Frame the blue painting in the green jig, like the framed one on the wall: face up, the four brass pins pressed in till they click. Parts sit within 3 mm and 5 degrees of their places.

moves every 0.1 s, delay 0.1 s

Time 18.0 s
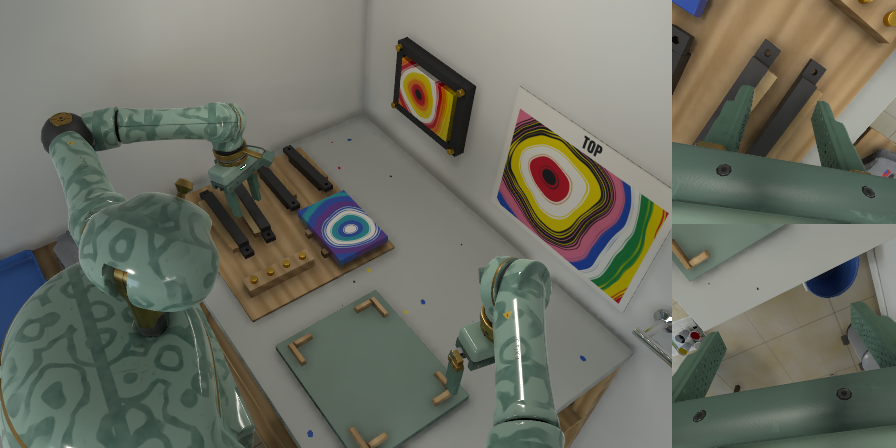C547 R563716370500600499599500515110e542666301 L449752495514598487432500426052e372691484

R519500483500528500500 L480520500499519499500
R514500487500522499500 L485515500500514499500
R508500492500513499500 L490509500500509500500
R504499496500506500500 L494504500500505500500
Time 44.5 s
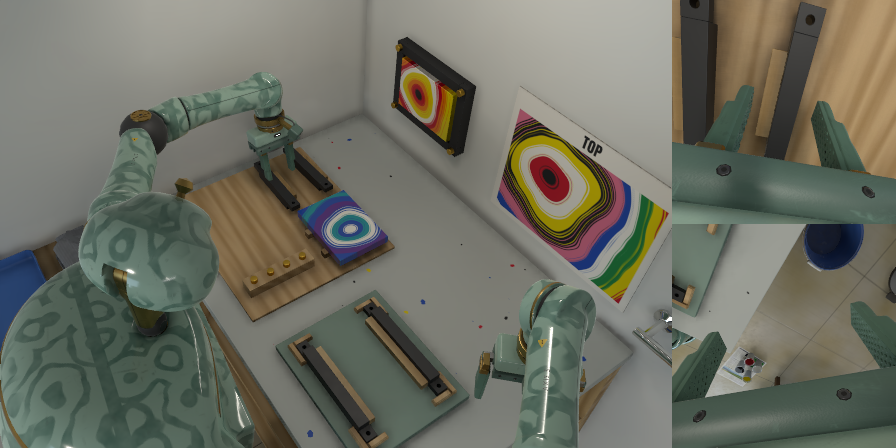C547 R570716364500600500598500480110e542667297 L468759533512598484417501444052e407699496

L500527498500501500500
L500526499
L500520499
L500513500
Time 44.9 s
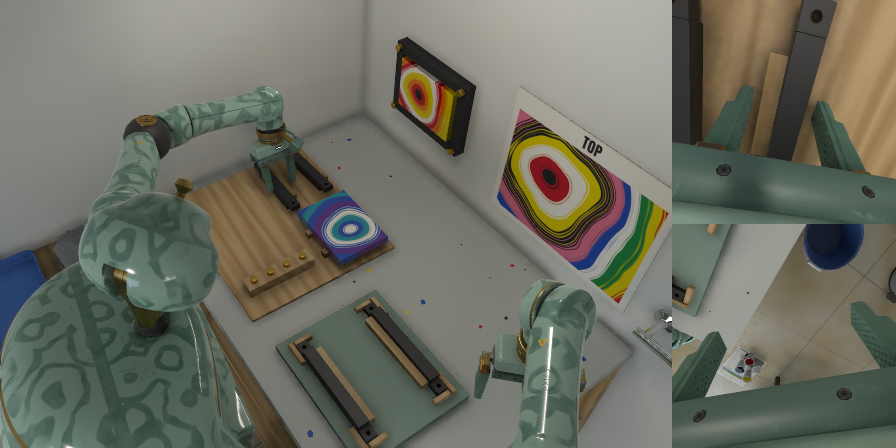C547 R570716364500600500598500480110e542667297 L468771533511598484417501444052e408702495

hold
hold
hold
L500500499500500500460
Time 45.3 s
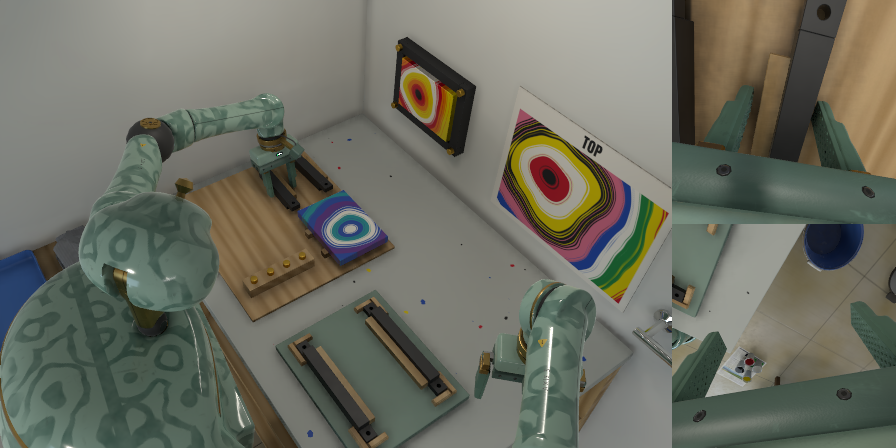C547 R570716364500600500598500480110e542667297 L469773533512598484417501444052e409703495

L500500499500500500460
L499500500500500500460
L499499500500500500490
L499499500500500500490
L500499500500500500490
hold
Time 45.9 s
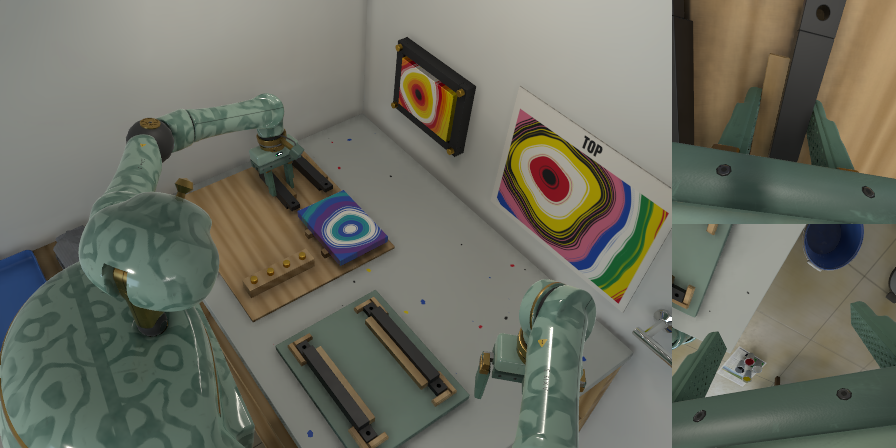C547 R570716364500600500598500480110e542667297 L468773533511598484417501444039e409703495

hold
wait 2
L500494499e498494500
L500487499
L500474499
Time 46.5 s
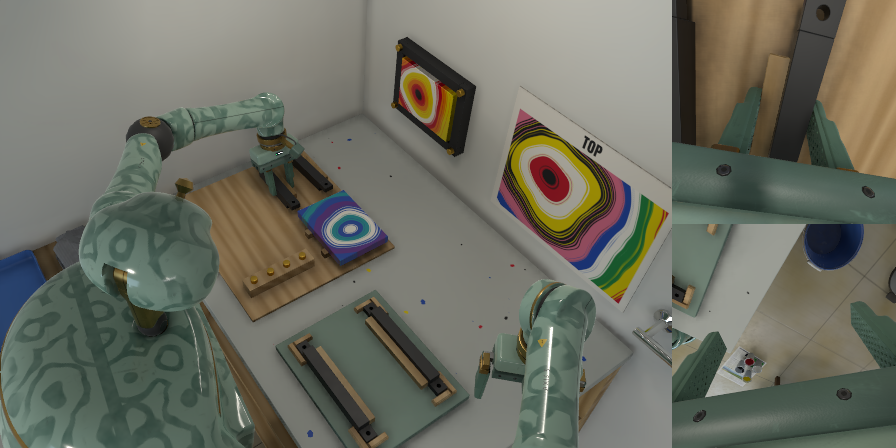C547 R570716364500600500598500480110e542668297 L469770533512598484417501444039e408701496

L499466499
L502469493500498500500
L507479485499495500500
L513490472499490500500
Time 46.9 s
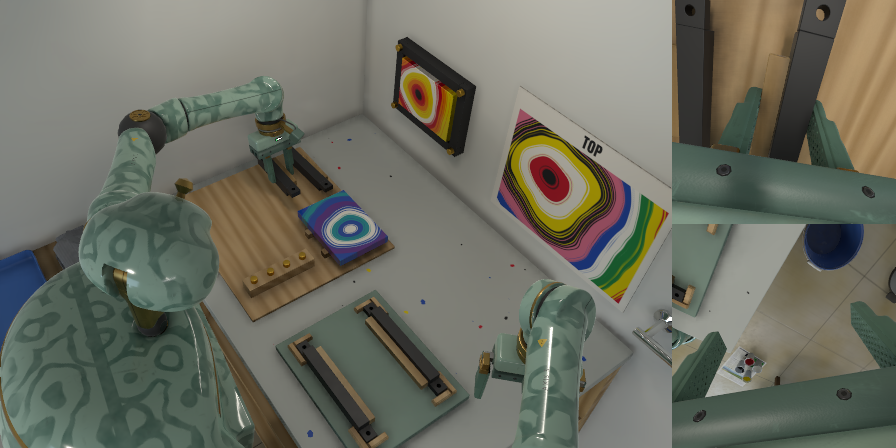C547 R570716364500600500598500480110e542667297 L470759530512598485419501442039e405697496

L519497460500486500500
L523500449500483500500
L525500443499481500500
L527500441499480500500
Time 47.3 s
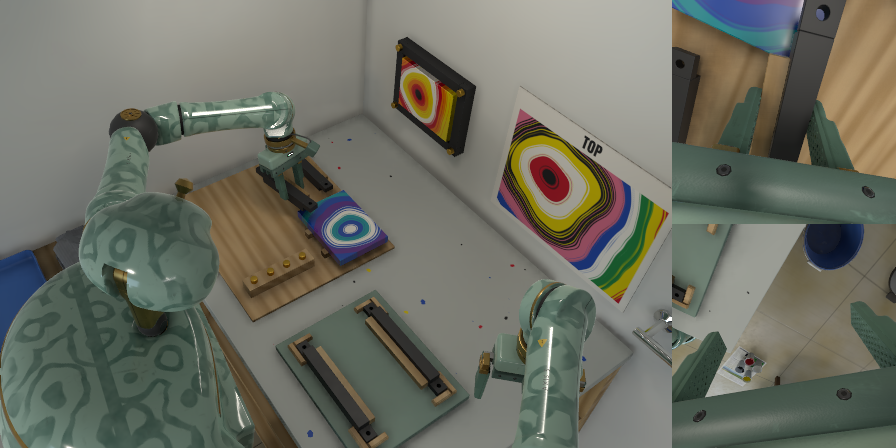C547 R570716364500600500598500480110e542667297 L479758510515598488435500424039e402697495

L528500440500480500500e512497502
L528500439500480499500
L527500439499480499500
L527500440499480500500
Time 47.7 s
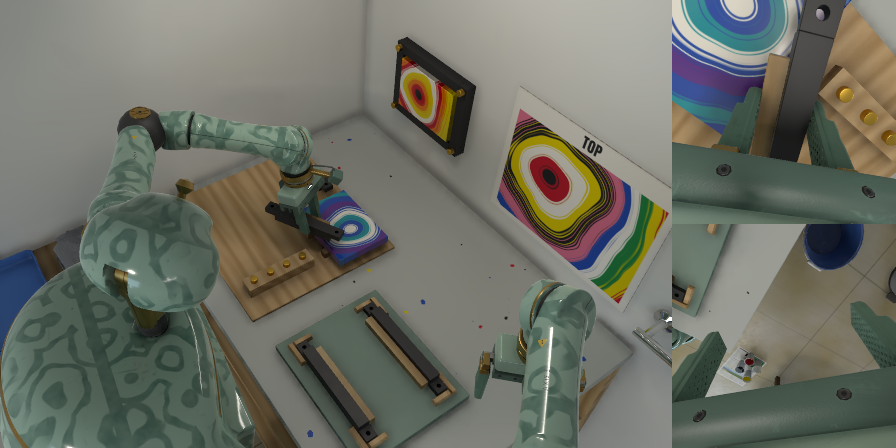C547 R570716364500600500598500480110e542668297 L492758481518598493464500407039e409696496

L527500440499480500500
L527500441500480500500
L527499440500479499500
L527499441499479499500
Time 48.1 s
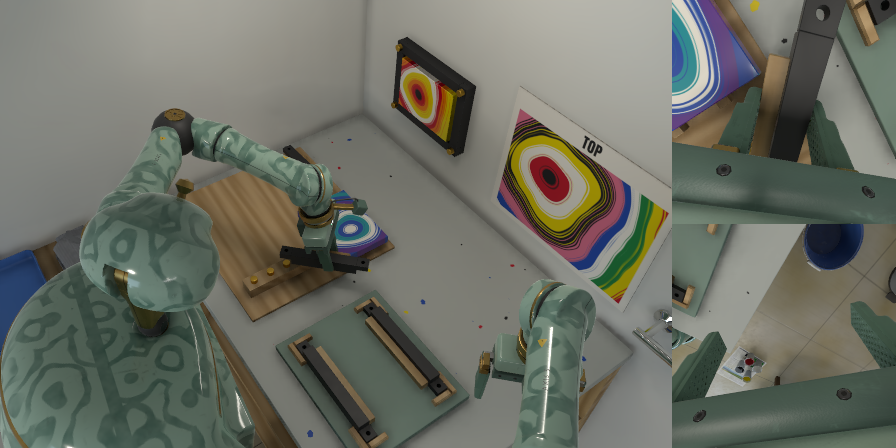C547 R570716364500600500598500480110e542668297 L502759459519598498489500401039e428697495

L526500441499480499500
L526500441499480500500
L526499441500480500500
L526499441500479499500
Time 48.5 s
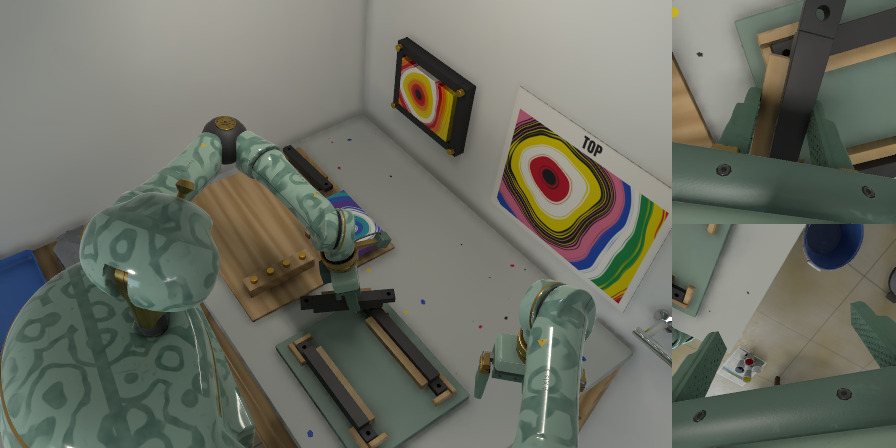C547 R570716364500600500598500480110e542668297 L513759434519598503518500402039e454695485

L527499441500479499500
L526500442499480499500
L524500445499481499500
L520500453499484499500
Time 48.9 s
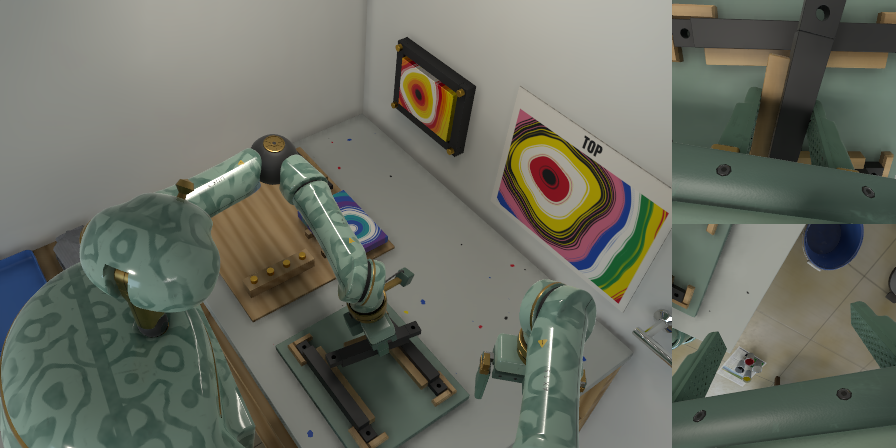C547 R570716364500600500598500480110e542668297 L524759406517598509548500412039e476691465

L516499464499488499500
L509499479499492499500
L504499490
hold
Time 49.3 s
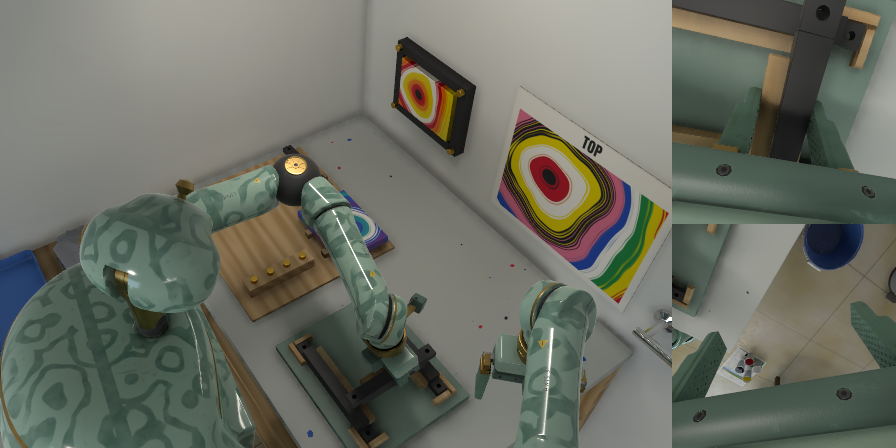C547 R570716364500600500598500480110e542668297 L528759398517598510556499417039e483690454

L500499499
hold
hold
L502501496
L505503491500499501500
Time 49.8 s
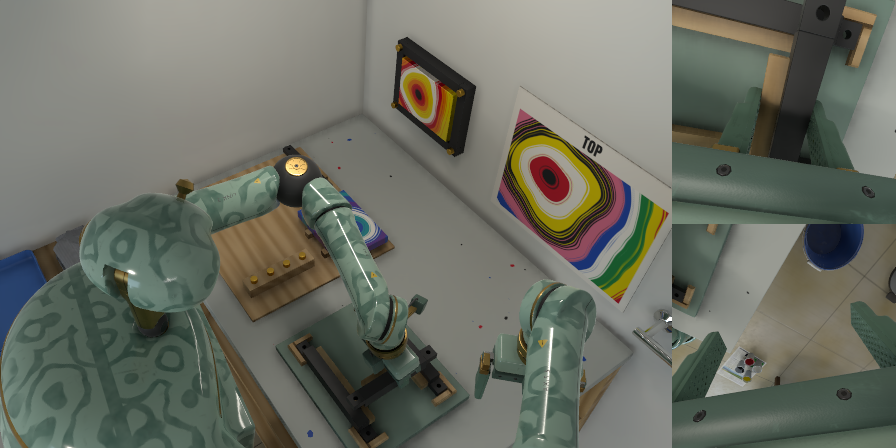C547 R570716364500600500598500480110e542668297 L528759398517598510556499417039e484690453

L510506484499500502500
L513508479498500503500
L511507481498500502500
L507505487
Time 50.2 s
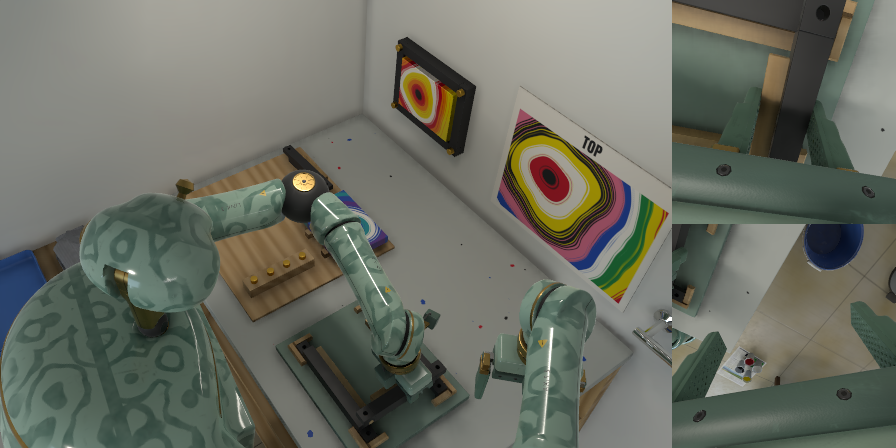C547 R570716364500600500598500480110e542668297 L533763389512599508557500418039e487693445

L503507494
L501509499500500500500
L499510500
L499509500
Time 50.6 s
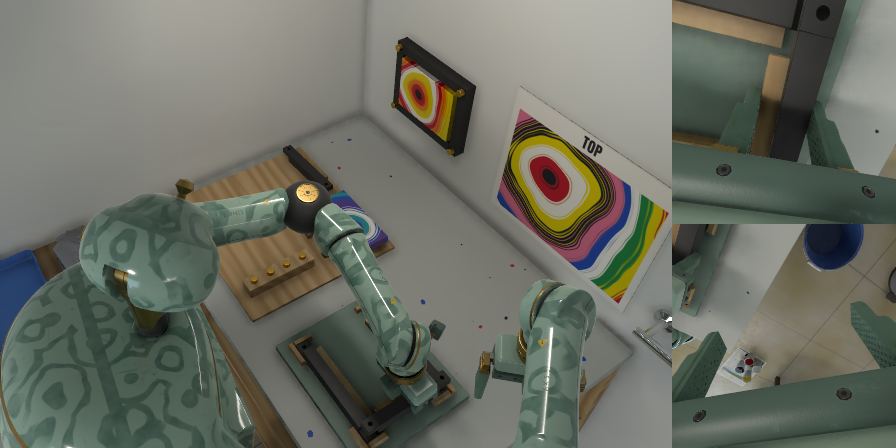C547 R570716364500600500598500480110e542668297 L534766389512599508557499418039e488696443

L501505500
L502501501
L501500501501500498500
L500501501502500497500
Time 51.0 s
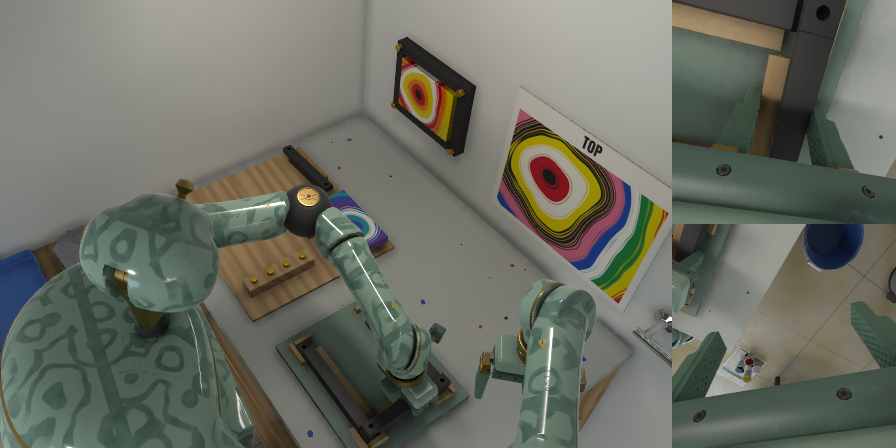C547 R570716364500600500598500480110e542668297 L534768389513599508557499418039e488697443

L499501501502500497500
L498501502
L498503501
L499506500
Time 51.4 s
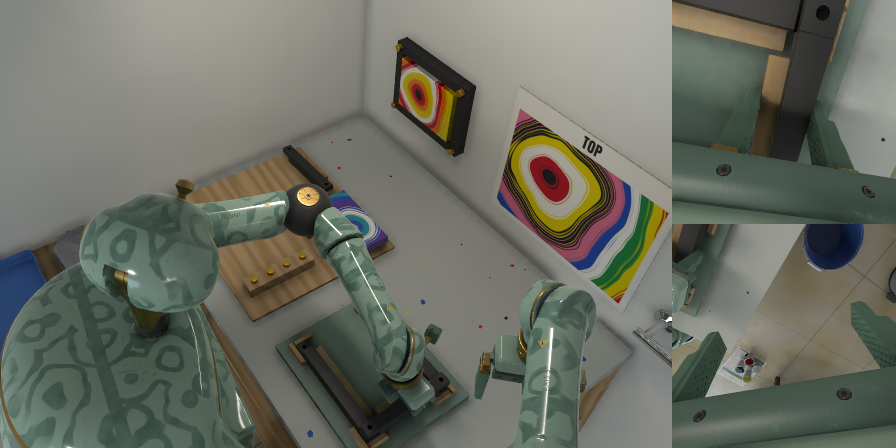C547 R570716364500600500598500480110e542668297 L534769389516598510557499418039e488697443

L500506499
L500505499
hold
hold
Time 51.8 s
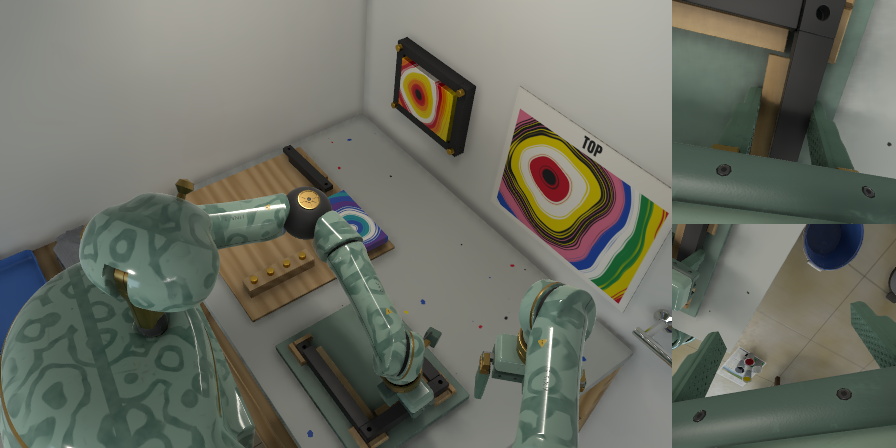C547 R570716364500600500598500480110e542668297 L534771389515598510557499418039e488699443

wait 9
L500500500500500500513
hold
hold
L499499500
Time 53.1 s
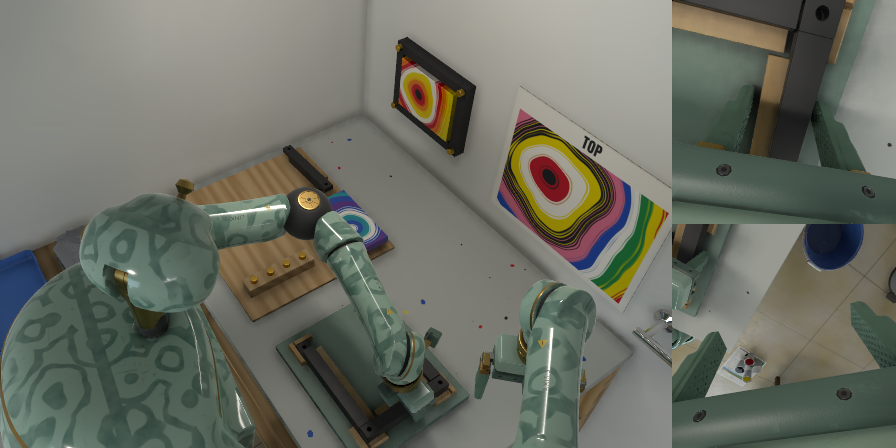C547 R570716364500600500598500480110e542668297 L534771389515598510557499418052e488699443

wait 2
L500498500
L500493499
L499486499
R500499499 L499475501500501500500
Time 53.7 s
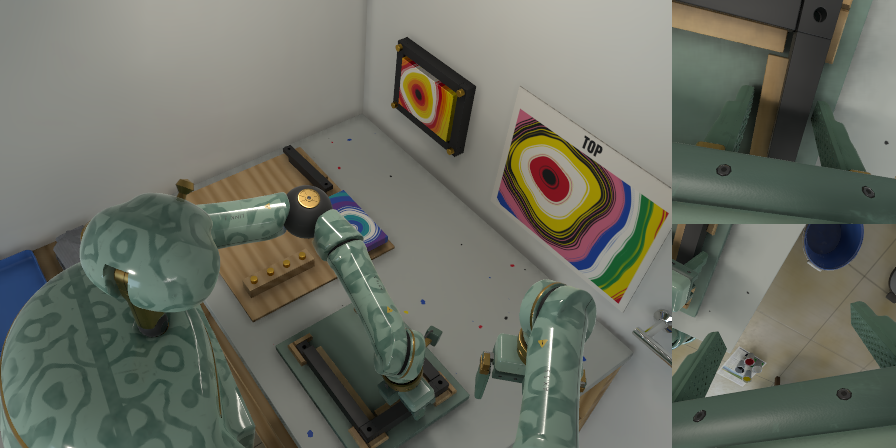C547 R570716364500600500598500480110e542668297 L534768389515598510557499418052e488697443

R501499499 L499468505500502500500
R503499497 L499474514500506500500
R505500496 L498487525500511500500
R507500495 L498495540500517501500
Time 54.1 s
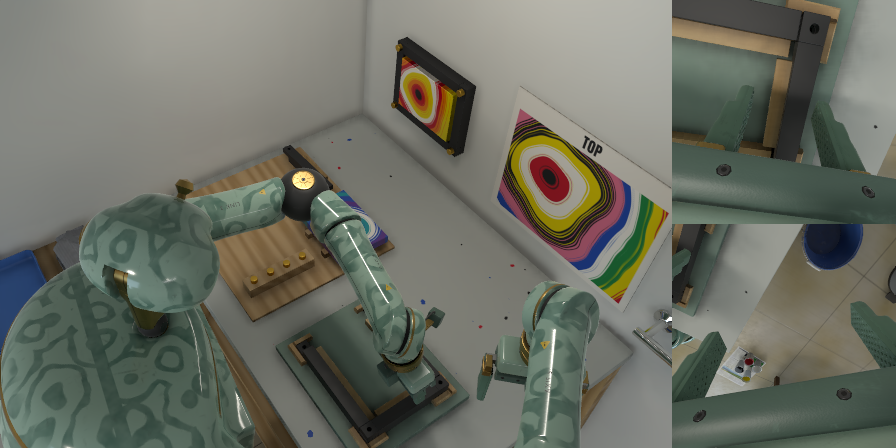C547 R571716363500600500598500480110e542668297 L534758395517598508549499413052e485691450

R507500495 L497499553500523501500
R506499496 L497501560500526500500
R506499496 L496501563501527500500
R507499495 L496500564501528501500
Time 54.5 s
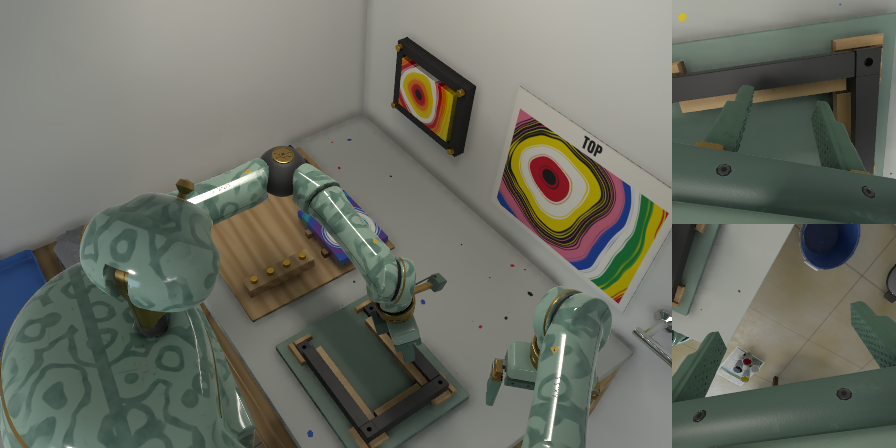C547 R574716361500600500598500480110e542668296 L533758419519598502515499401052e472696470

R507499494 L496500564501529501500
R506499494 L496501564501529500500
R506500495 L496501564500529500500
R507500495 L496501565500529500500
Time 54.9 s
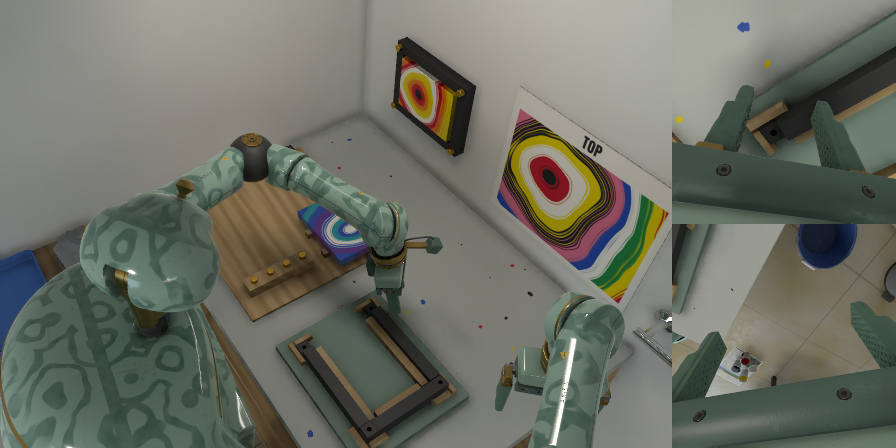C547 R577716359500600500598500480110e542668296 L532758447518598494473500404052e457701483

R507500495 L496500564501529500500
R507499494 L496500564501528500500
R507499494 L496500564501528500500
R507499495 L495500562500528500500
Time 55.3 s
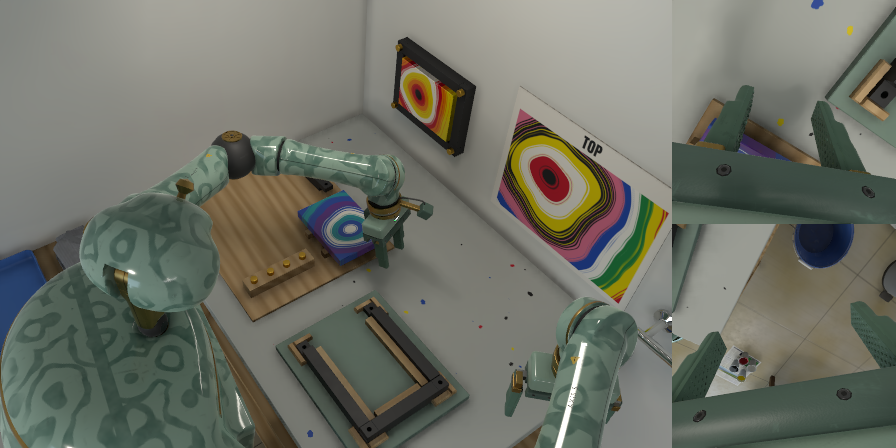C547 R580716356500600500598500480110e542668295 L531759475515598488436500423052e450704486

R507500495 L496499559500527500500
R506500495 L497500550501523499500
R506500494 L498500538501517499500
R505499495 L499499523501511500500
